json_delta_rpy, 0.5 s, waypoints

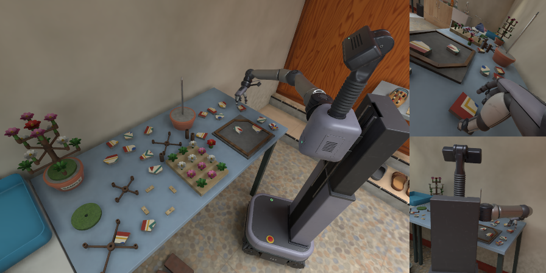R 436 -431 41, -25 24 -94, 70 71 0, 42, tips 13 2 105, 12 77 106, 5 36 62, -8 34 55. Base. Camera 409 789 867, 15 -70 -69, -97 -26 5

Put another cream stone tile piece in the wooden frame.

{"arm": {"position": {"x": -6.8, "y": 6.0, "z": -24.1}, "thumb": {"thumb_x": 0.0, "thumb_y": 0.4, "thumb_z": 0.0}, "index": {"index_x": 0.0, "index_y": -0.4, "index_z": 0.0}, "middle": {"middle_x": 0.0, "middle_y": 0.1, "middle_z": -0.4}, "ring": {"ring_x": 0.0, "ring_y": -0.1, "ring_z": -0.4}}, "base": {"forward": 0.1, "left": 0.0, "turn_left": 0.0}}
